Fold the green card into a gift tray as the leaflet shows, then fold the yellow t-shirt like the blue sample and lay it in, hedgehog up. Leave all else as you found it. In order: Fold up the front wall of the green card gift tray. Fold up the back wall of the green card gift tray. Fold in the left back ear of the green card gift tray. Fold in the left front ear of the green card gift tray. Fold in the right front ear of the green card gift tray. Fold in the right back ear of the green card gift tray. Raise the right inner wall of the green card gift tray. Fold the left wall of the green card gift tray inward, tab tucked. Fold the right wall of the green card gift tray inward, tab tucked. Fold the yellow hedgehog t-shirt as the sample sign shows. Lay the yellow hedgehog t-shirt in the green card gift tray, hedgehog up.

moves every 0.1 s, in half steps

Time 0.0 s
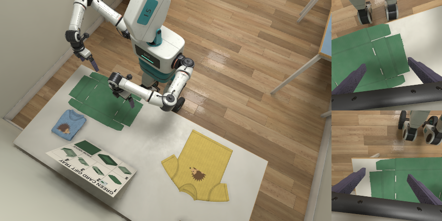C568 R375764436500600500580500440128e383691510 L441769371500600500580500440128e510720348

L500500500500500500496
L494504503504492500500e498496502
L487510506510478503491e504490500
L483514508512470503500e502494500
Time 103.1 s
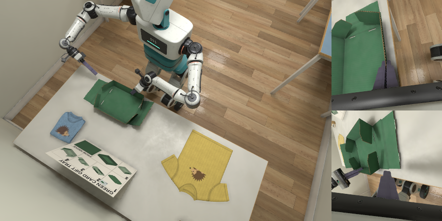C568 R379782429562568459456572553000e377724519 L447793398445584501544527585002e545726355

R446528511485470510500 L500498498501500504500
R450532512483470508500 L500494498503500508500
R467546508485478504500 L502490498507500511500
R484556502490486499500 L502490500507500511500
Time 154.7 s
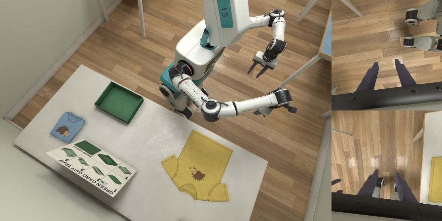C568 R645735343515597519438524425050e560689324 L656750412500600500413500549050e676700484

B567500500
B565500500
B561500499
B556500499
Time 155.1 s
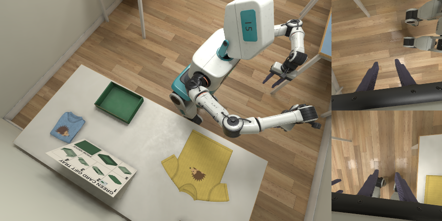C568 R666735325515597519438524425050e582689306 L678750394500600500413499549050e698700466

B550500500
B543500500
B535500500
B527500500
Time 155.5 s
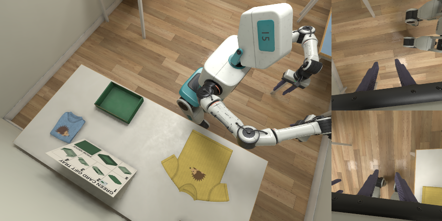C568 R680735314515597519438524425050e597689294 L692750383499600500413499549050e713700453

B518500500
B508500500
B501500497
B499500492
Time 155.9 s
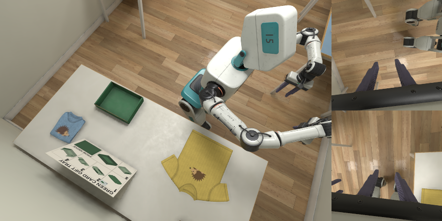C568 R682735311515597519437524426050e600689291 L694750380500600500413499550050e717700450

B500500484
B501500476
R498500498 L500500498 B501500468
B500500462
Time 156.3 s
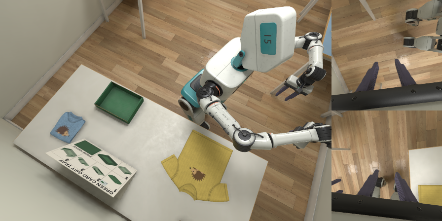C568 R674735304517597517432524431050e592689291 L691750372500600500418500557050e720700441

B500500455
L498500500 B500500449
B500500443
B500500437
